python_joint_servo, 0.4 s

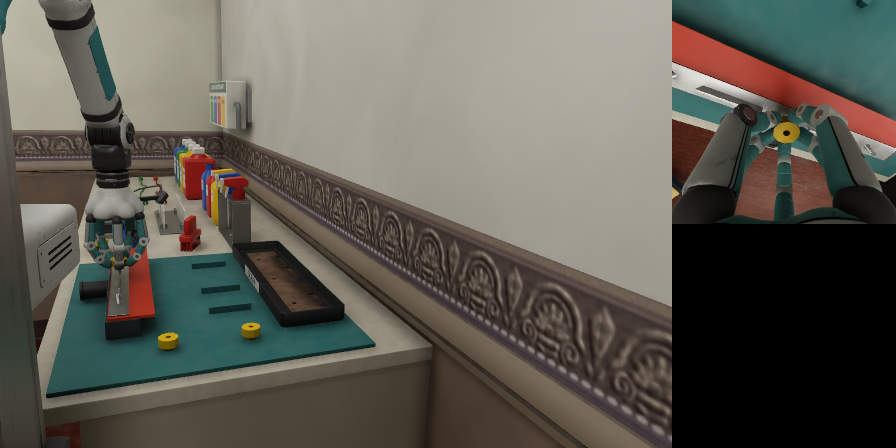R joints 7 36 110 1 34 -168, 559 -58 86, 0 1 -100, -94 33 0, 24, tips 0 -19 146, 20 -6 146, 13 18 146, -11 16 146, -16 -5 145. Torso joints 739. Camera -502 -309 411, 96 -17 -23, -17 -99 3
arm.servo_j([0.120, 0.627, 1.911, 0.013, 0.601, -2.932])
arm.gripper.move(0.024)
arm.move_thumb(0.000, -0.019, 0.146)
arm.move_index(0.020, -0.006, 0.146)
arm.move_middle(0.013, 0.018, 0.146)
arm.move_ring(-0.011, 0.016, 0.146)
arm.move_little(-0.016, -0.005, 0.145)
torso.move(0.739)

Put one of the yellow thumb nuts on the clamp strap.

arm.servo_j([0.121, 0.640, 1.910, 0.013, 0.588, -2.933])
arm.gripper.move(0.010)
arm.move_thumb(0.000, 0.006, 0.129)
arm.move_index(-0.015, 0.004, 0.119)
arm.move_middle(-0.006, -0.014, 0.119)
arm.move_ring(0.009, -0.012, 0.122)
arm.move_little(0.010, 0.006, 0.126)
